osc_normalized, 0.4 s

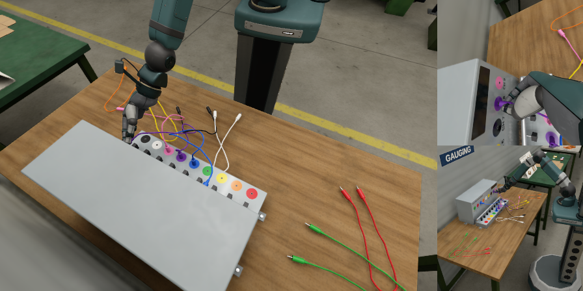R 716 -211 986, 91 23 -35, -11 -68 -72, 0, tips 14 39 123, 16 59 125, 6 45 63. Camera 929 136 1447, -51 -20 -83, -35 94 -1

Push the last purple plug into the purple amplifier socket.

[0.012, -0.002, 0.017, 0.000, 0.000, -0.001, 1.00, 0.000, 0.000, 0.000, 0.000, 0.000, 0.000, 0.000, 0.000, 0.000]
